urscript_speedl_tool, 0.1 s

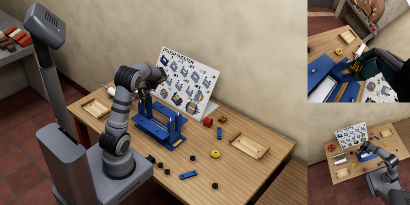R -82 1031 1288, 2 100 0, -71 2 70, 24, tips 13 20 104, 18 56 105, 4 56 105. Base. Camera 2015, -2 64 77, 100 3 0

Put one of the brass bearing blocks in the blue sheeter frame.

speedl(in_tool([-0.003, -0.001, 0.050, 0.00, 0.00, 0.00]), a=5)
rq_move(226)
set_thumb([0.000, 0.000, 0.000])
set_index([0.000, 0.000, 0.000])
set_middle([0.000, 0.000, 0.000])
set_base([0.000, 0.000, 0.00])
